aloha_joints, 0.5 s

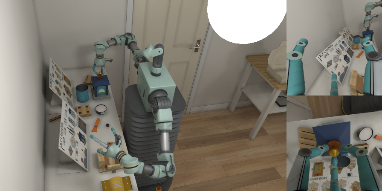R joints 47 91 -43 122 -123 112 121, 321 -458 229, 0 3 -100, 59 81 2, 34, tips 0 -26 146, 22 13 146, -21 13 146. L joints 3 50 31 110 -82 88 -149, 421 342 368, 49 -87 -7, -84 -50 22, 142, tips 0 82 147, 71 -41 147, -71 -41 147. Torso joints 460. Base. Camera 534 1266 1491, -25 -72 -65, -96 26 9
[0.060, 0.866, 0.547, 1.914, -1.428, 1.528, -2.609, 1.00, 0.000, 0.082, 0.147, 0.071, -0.041, 0.147, -0.071, -0.041, 0.147, 0.813, 1.591, -0.749, 2.128, -2.144, 1.953, 2.106, 0.24, 0.000, -0.026, 0.146, 0.022, 0.013, 0.146, -0.021, 0.013, 0.146, 0.460, 0.000, 0.000, 0.000]

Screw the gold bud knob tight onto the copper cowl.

[0.060, 0.867, 0.547, 1.914, -1.428, 1.528, -2.609, 1.00, 0.000, 0.082, 0.147, 0.071, -0.041, 0.147, -0.071, -0.041, 0.147, 0.803, 1.556, -0.718, 2.114, -2.199, 2.042, 0.841, 0.24, 0.000, -0.025, 0.146, 0.022, 0.013, 0.146, -0.022, 0.013, 0.146, 0.460, 0.000, 0.000, 0.000]
